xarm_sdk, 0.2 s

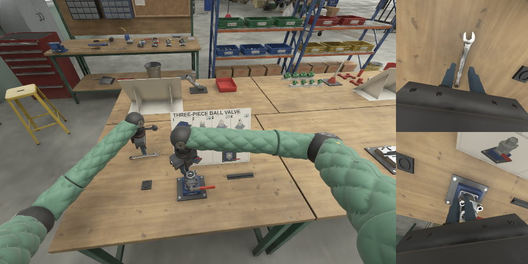R 592 62 119, 0 0 -100, 62 -78 0, 12. L 773 304 52, 0 0 -100, -97 -23 0, 30. Base. Head 0 42. Camera 149 3 763, 74 0 -68, 0 -100 0
right.set_servo_cartesian([591.5, 61.8, 119.3, -179.9, 0.1, 38.5])
right.set_gripper_position(92)
left.set_servo_cartesian([773.2, 303.8, 51.5, 179.8, -0.2, -77.0])
left.set_gripper_position(229)
base.move(0.0, 0.0, 0.0)
head.move(-0.1, 42.0)

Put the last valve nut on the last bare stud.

right.set_servo_cartesian([591.8, 61.9, 121.7, -179.9, 0.1, 38.6])
right.set_gripper_position(0)
left.set_servo_cartesian([772.8, 303.7, 51.8, 179.9, -0.2, -77.0])
head.move(-0.1, 41.9)
